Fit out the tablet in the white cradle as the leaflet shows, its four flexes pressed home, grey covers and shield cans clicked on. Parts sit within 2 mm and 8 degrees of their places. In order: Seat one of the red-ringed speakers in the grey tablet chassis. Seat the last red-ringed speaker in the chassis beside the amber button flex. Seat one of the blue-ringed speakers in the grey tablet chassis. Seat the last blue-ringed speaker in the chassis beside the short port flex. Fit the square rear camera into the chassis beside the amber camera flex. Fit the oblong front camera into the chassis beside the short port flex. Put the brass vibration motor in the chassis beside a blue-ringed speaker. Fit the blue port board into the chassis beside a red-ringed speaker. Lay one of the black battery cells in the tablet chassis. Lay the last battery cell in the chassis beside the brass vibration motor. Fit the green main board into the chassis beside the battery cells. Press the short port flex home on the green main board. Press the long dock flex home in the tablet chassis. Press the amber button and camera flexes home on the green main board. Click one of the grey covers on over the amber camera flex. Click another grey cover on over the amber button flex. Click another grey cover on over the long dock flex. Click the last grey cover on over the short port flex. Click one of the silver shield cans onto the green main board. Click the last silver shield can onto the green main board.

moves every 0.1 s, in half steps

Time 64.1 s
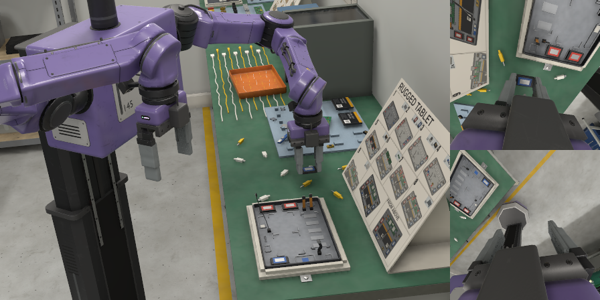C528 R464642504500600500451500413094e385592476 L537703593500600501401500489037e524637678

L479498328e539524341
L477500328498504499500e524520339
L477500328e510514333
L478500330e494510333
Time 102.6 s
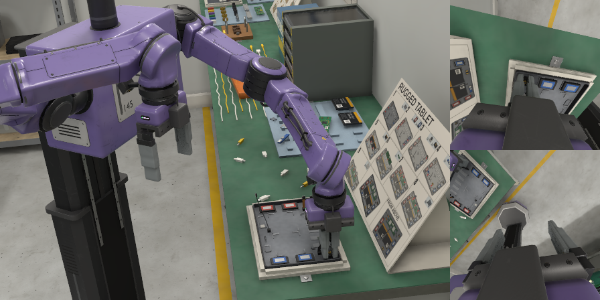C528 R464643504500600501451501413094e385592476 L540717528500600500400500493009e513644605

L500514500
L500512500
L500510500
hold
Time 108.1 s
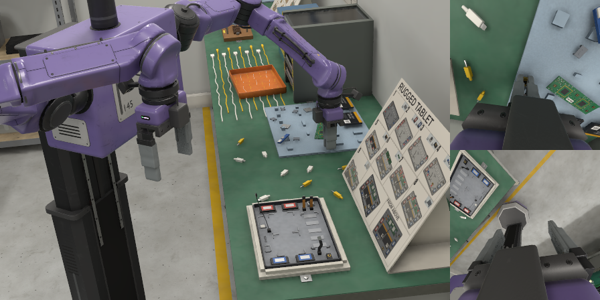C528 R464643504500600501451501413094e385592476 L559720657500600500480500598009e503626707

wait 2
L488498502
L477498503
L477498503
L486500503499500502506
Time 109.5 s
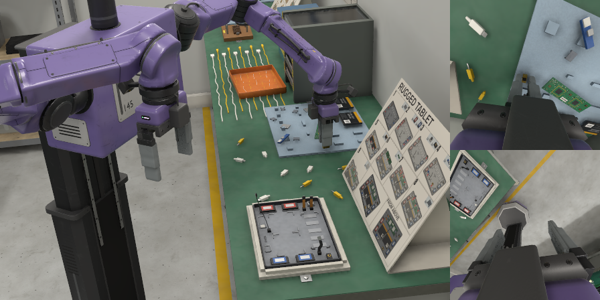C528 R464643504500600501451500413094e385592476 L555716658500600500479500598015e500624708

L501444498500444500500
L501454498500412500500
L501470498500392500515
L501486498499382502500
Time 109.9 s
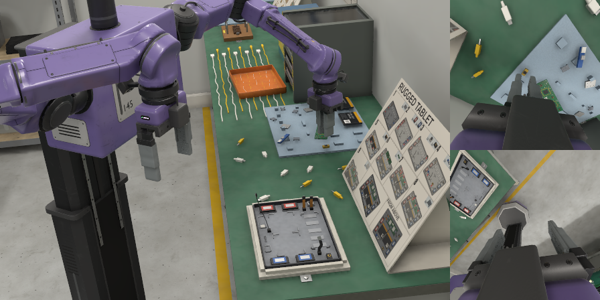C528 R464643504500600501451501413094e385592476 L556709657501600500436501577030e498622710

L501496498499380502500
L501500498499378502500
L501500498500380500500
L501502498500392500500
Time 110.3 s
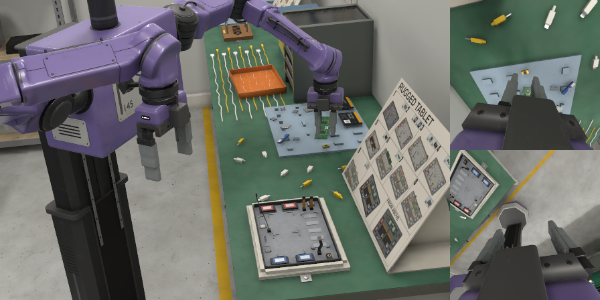C528 R464642504500600501451500413094e385592476 L556709657500600500404500527030e498622710

L501504498500410500500
L501508498500434500500
L501510498500458500500
L500510500500476500500
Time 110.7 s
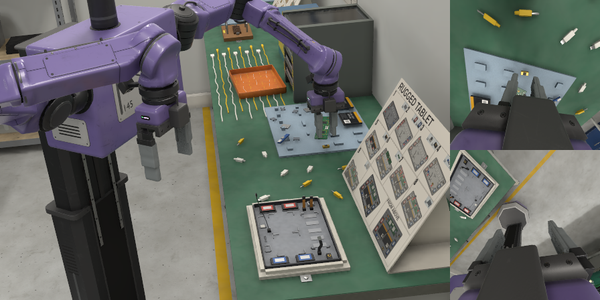C528 R464642504500600501451501413094e385592476 L556710657500600500402500483030e499623710

hold
hold
hold
hold
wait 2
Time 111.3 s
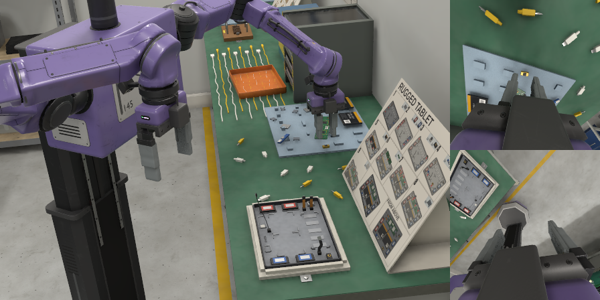C528 R464642504500600501451501413094e385592476 L556711657500600500402500479030e499623709

L501516498500500500497
L501530498
L499542497
L501542498
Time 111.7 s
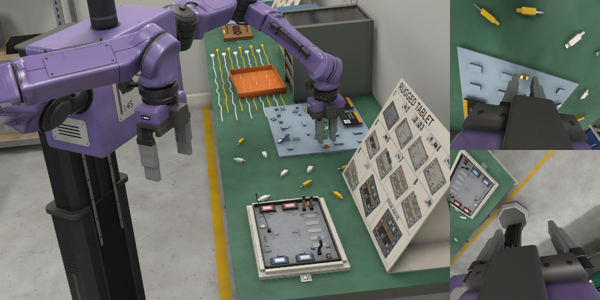C528 R464642504500600501451501413094e385592476 L556715657500600500402500479027e500624709

L500536500500502500500
L500526500
L500514500
L500506500
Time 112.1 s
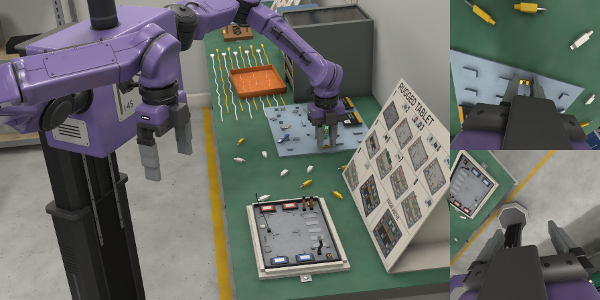C528 R464642504500600501451501413094e385592476 L556720657500600500402500480027e502625707

hold
hold
hold
L500500500500500500488
hold
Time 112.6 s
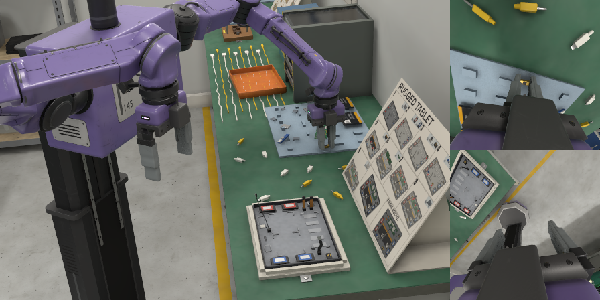C528 R464642504500600501451501413094e385592476 L556720657500600500402500480019e502625707

hold
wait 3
L501480503
L500458500
L490434476500492500500
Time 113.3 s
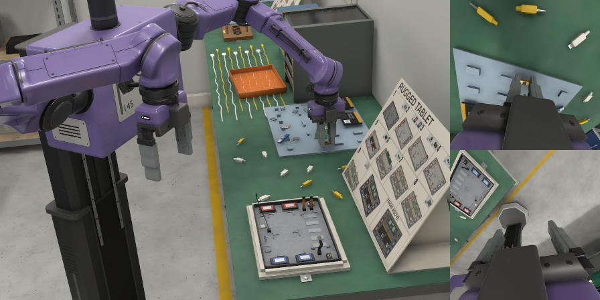C528 R464643504500600501451500413094e385592476 L556717657500600500402500480019e501624708

L476424444500480500500
L457436402502466501500
L444456370502454501500
L437476350499448502500
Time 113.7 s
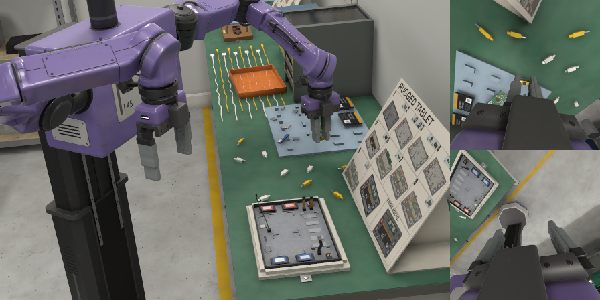C528 R464642504500600500451500413094e385592476 L549706641500600500408501462019e503624707

L435490345499444502500
L435498345499444502500e571540424
L435500345500444500500
L433500344498444499500
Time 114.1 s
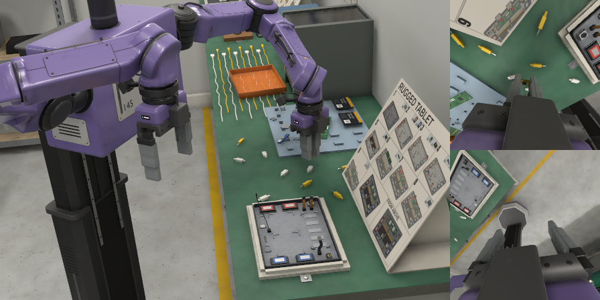C528 R464642504500600500451500413094e385592476 L540706618500600501422500438019e514630695

L433500344498444499500
L433500344498444499500
L433498344500444500500e556526361
L433498344500444500500e545524352
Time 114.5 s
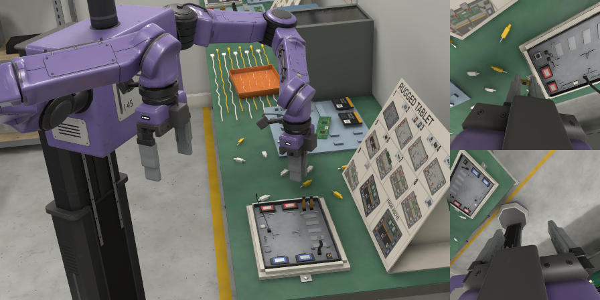C528 R464643504500600500451500413094e385592476 L529706589500600501448501415019e526635675

L432498346498444499500e531520348
L433498344498444499500e519510345
L433498344498444499500e505508339
L432504341498444499500e489508335
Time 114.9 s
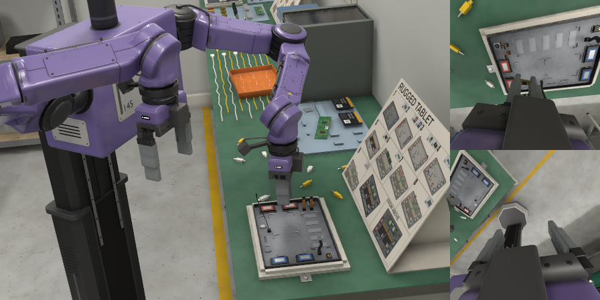C528 R464643504500600500451500413094e385592476 L518706564500600501477501403019e530637649

L435512345498444499500e473512341
L442528365498452499500e463518365
L454542394496462500500e461524392
L470548433496476500500e469526435
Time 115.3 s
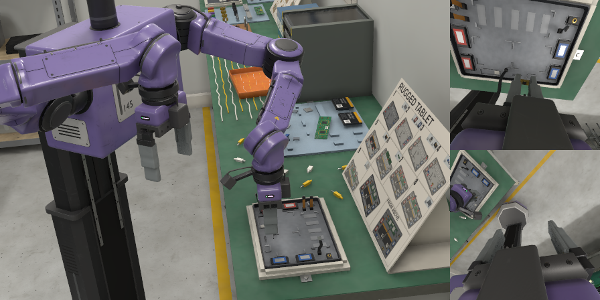C528 R464643504500600501451500413094e385592476 L509710542500600501503501400019e525640625

L487546464496486498500e478524465
L497532486e488518486
L502520496
hold
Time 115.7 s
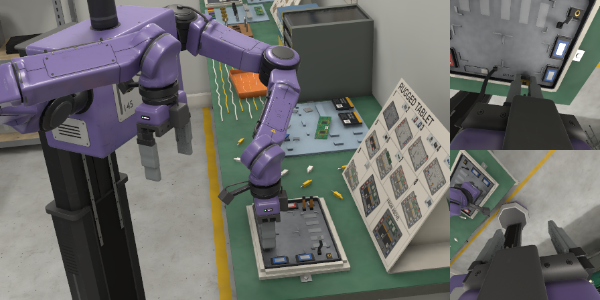C528 R464643504500600500451500413094e385592476 L508716539500600500507500400019e523643620

hold
hold
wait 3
L500506500
L500512500
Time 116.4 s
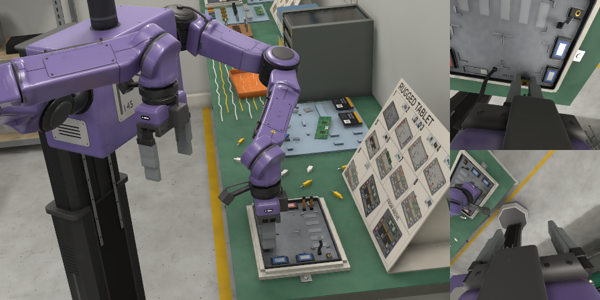C528 R464643504500600501451501413094e385592476 L508716539501600500507500400019e523643620

L499516502
L501514503
L499512502
L500510500
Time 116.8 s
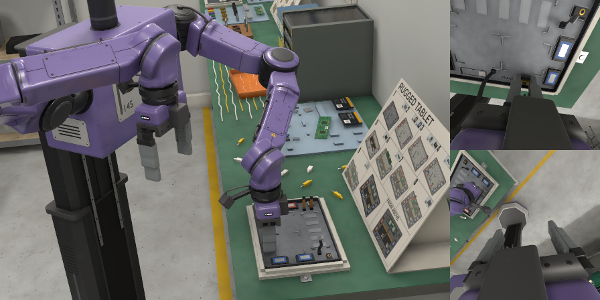C528 R464643504500600501451501413094e385592476 L508718539501600500507500400019e522644620

L500506500
hold
hold
L500502500500500500510
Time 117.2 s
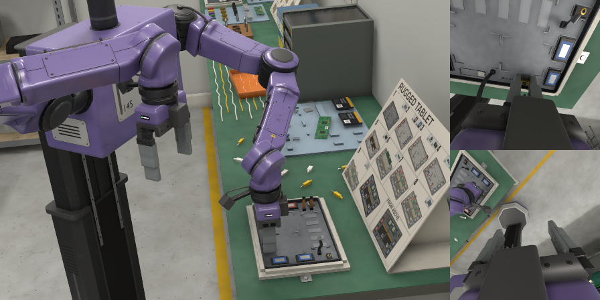C528 R464642504500600500451501413094e385592476 L508719539500600500507500400019e522644620

L500502500500500500503
L498492499
L497470497
L507448509500498500500e513478514
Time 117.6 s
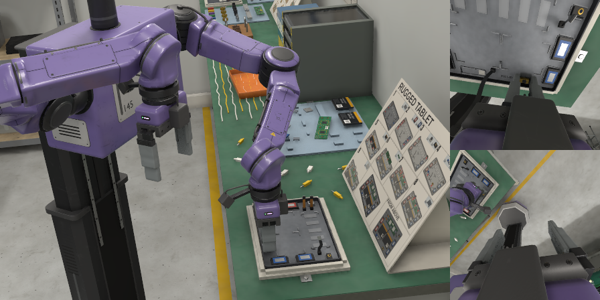C528 R464643504500600501451501413094e385592476 L508716539500600500507500400022e522643620

L524434536500494500500e527468539
L548436572501488498500e539464577
L568450607501482498500e543464609
L577470632502478496500e537470633
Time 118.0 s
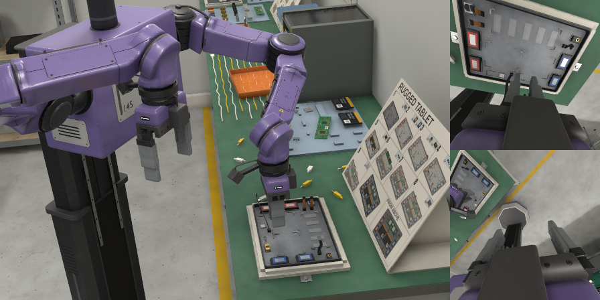C528 R464643504500600501451501413094e385592476 L515707551501600500514500401022e528638630

L576484645502476496500e526478645
L569494651502476494500e513478649
L563498655502474494500e499482652
L555500658502474494500e486482652
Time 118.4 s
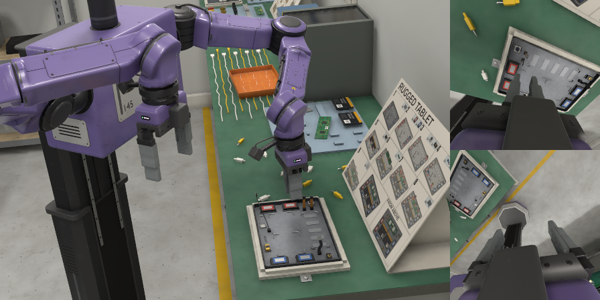C528 R464643504500600501451501413094e385592476 L527706575505600500527499404022e531634654

L548502659502474496500e471482651
L538502662502474496500e457478653
L529502662502474496500e444476650
L522500665500474494500e426474649
